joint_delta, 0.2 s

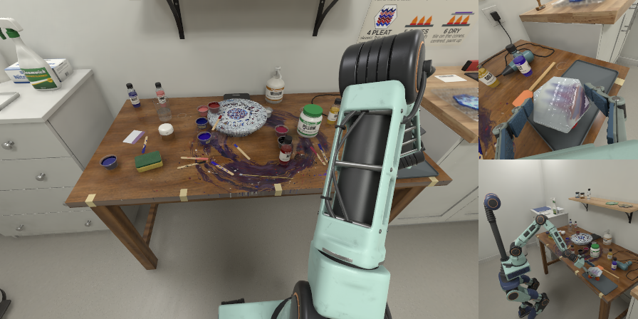R joints 15 44 -36 109 -33 -29 -132, 540 -470 73, 62 -53 -58, -65 -76 1, 113. Torso joints 256. Base. Head -4 45. Camera 1 129 615, 71 -5 -71, -7 -100 0

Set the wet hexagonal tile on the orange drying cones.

R500500500500500499500490
